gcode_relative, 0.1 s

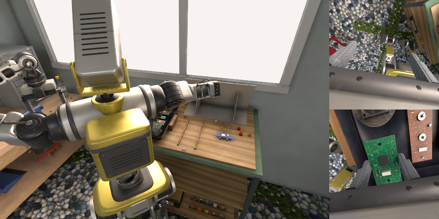R 328 -233 89, 12 13 -98, 70 -71 0, 57. L 290 230 370, 0 0 -100, 0 -100 0, 110. Base. Camera -498 26 768, 77 -32 -56, -41 -91 -5

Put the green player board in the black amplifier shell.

T1 G91 G1 X0.9 Y-0.2 Z-2.1 A0.0 B0.0 C0.0 S46.8
